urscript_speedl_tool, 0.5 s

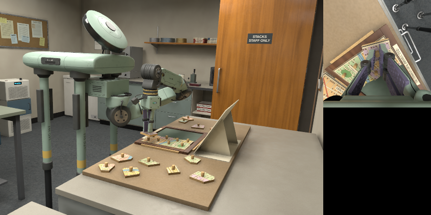R -40 315 1098, 0 100 0, -50 0 87, 8. Base. Camera 403, 1 20 98, 100 -4 0

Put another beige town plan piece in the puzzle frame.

speedl(in_tool([-0.104, 0.089, 0.001, 0.02, 0.01, 1.52]), a=5)
rq_move(255)
set_base([0.000, 0.000, 0.000])
